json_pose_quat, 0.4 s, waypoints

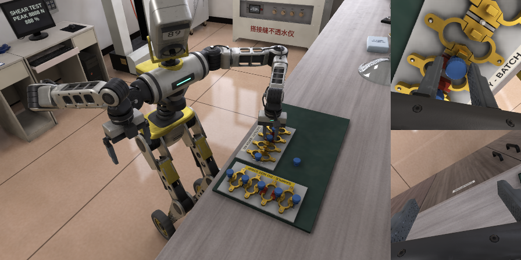R 292 -362 297, 0 0 -100, 0 100 0, 110. L 407 209 59, 0 0 -100, -83 -55 0, 35. Base. Camera 934 -608 881, -61 48 -63, 66 74 -8
{"right": {"position": [0.292, -0.362, 0.297], "rotation": [0.000, -0.001, -1.000, 0.001], "gripper": 0.110}, "left": {"position": [0.407, 0.209, 0.059], "rotation": [0.002, 0.881, -0.472, -0.002], "gripper": 0.035}, "base": [0.000, 0.000, 0.000]}

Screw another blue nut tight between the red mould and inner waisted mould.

{"left": {"rotation": [0.000, 1.000, -0.012, -0.003]}}
